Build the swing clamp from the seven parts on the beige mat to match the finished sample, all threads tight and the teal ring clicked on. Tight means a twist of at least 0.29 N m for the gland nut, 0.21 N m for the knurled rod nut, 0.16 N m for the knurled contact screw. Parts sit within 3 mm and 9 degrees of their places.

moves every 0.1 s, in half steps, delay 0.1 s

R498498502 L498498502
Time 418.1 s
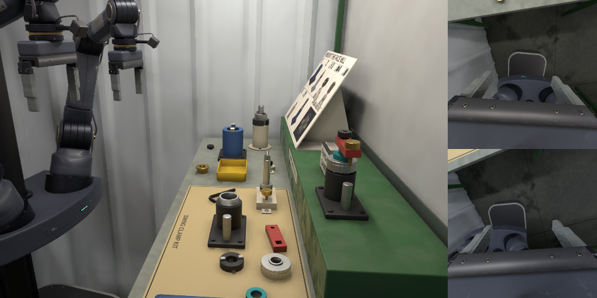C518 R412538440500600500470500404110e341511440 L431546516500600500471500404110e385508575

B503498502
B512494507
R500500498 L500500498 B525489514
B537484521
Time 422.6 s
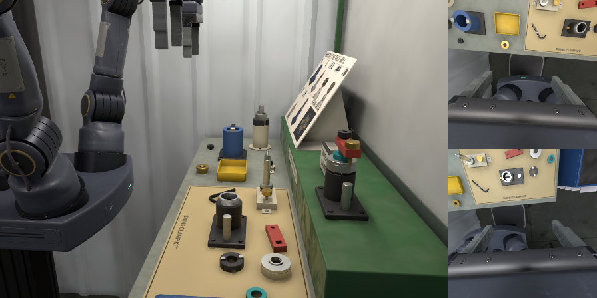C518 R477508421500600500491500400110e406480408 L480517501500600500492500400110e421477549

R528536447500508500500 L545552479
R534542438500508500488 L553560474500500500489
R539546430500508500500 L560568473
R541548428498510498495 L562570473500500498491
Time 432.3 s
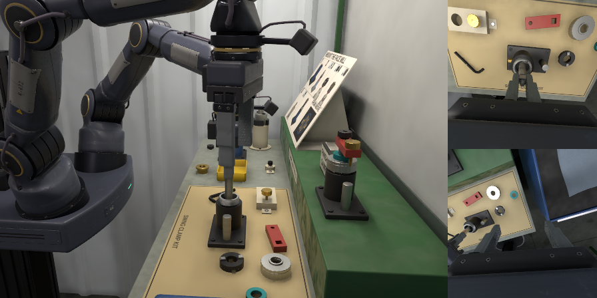C518 R506542372500600500469500405082e431493398 L504577436500600500492500400012e453504495

L498508502
L498506502
L498504502
hold
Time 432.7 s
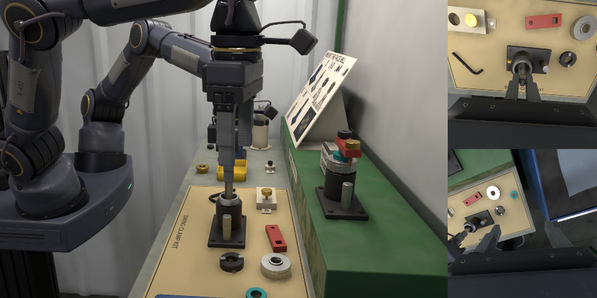C518 R506542372500600500469500405082e431493398 L504579436500600500492500400012e454505495

hold
L498496502
hold
hold
hold
L498498502500500500522
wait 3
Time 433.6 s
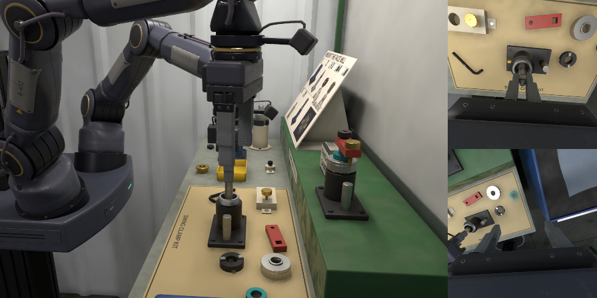C518 R506542372500600500469500405082e432493398 L504579436500600501492501400012e454505495

hold
hold
L498496504
L498490504
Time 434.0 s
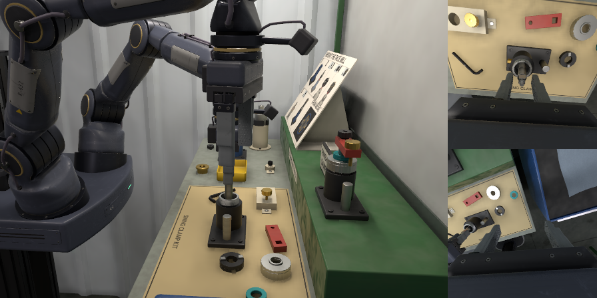C518 R506542372500600500469500405082e432493398 L504579436500600501492501400034e454505495

L498476504
L497456506
L496446514500502500503
L492448529
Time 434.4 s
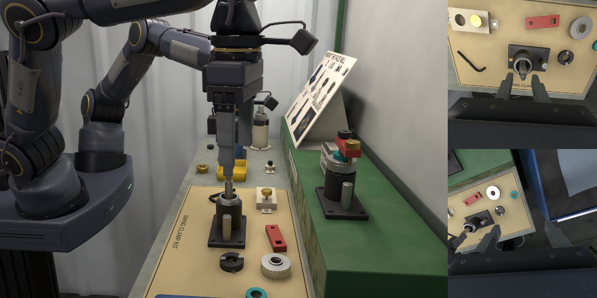C518 R506542372500600500469500405082e432493398 L504574437500600501492501400034e453504495

L486466549500504500506
L483490571500506500500
L480512586500508500508
L476528596500508500500
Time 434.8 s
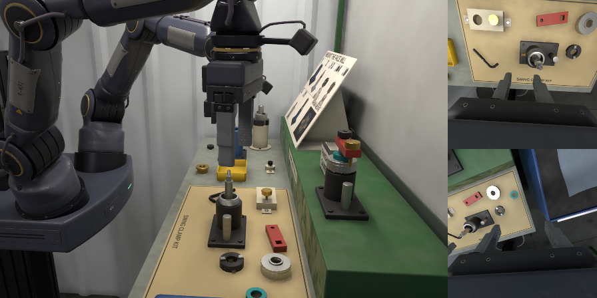C518 R506542372500600500469500405082e432493398 L501567448500600500489500401044e450496504

L474534600500508500504
L475538604500508500500
L476538600500510500504
L475538604500510500500
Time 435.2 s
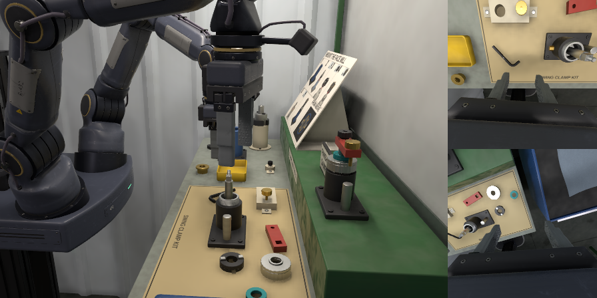C518 R506542372500600500469500405082e432493397 L497574466500600500483500401048e446487519

L476536602500508500504
L476536600500508500500
L476538600500510502504
L476538602500510502500
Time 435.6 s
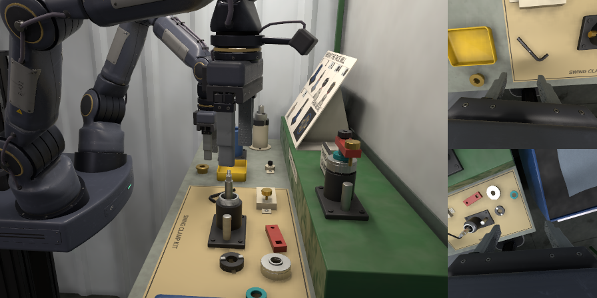C518 R506542372500600500469500405082e432493397 L492584491500600500475500403060e442483533

L476538602502508500504
L474538602502508498500
L477536594500508500500
L480530580500506500500
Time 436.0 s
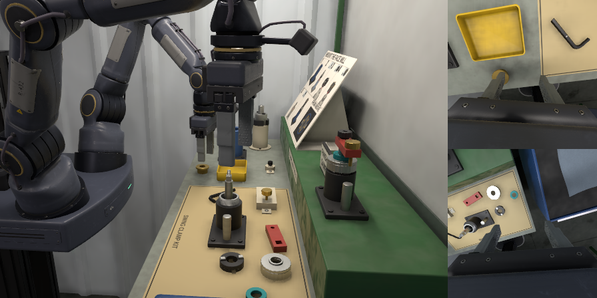C518 R506542372500600500469500405082e432493397 L487591509500600500470500405064e438482544

L484524565500506500503
L487516545
L493508527
L497502512
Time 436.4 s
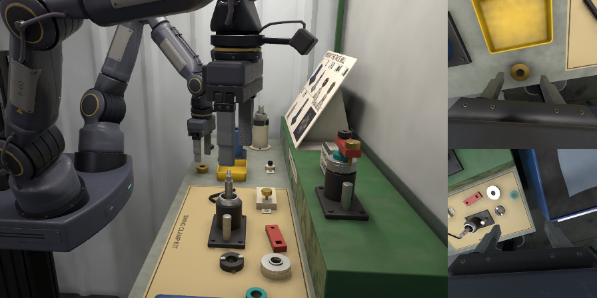C518 R506542372500600500469500405082e432493397 L484597524500600500466500406067e436482550

hold
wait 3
L500500500
hold
hold
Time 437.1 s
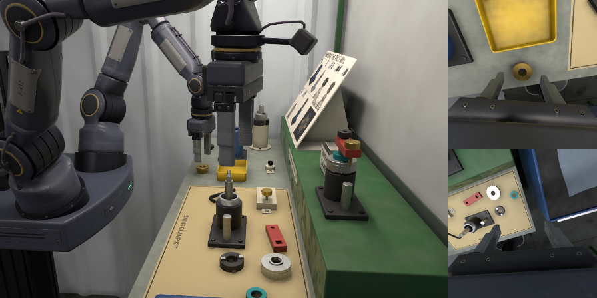C518 R506542372500600500469500405082e432493397 L484597524500600500466500406067e436482550

hold
L498506500
L496516502
L496530502
L496536502
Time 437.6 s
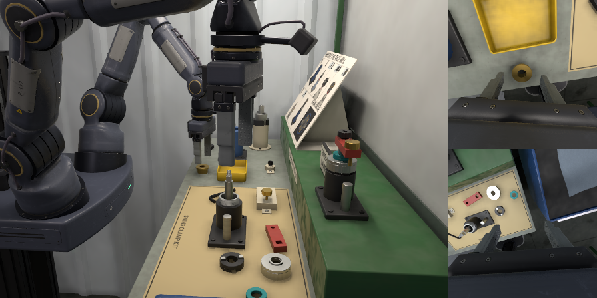C518 R506542372500600500469500405082e432493397 L484599524500600500466500406067e437482550

L496530502
L496518502
L498508502
hold
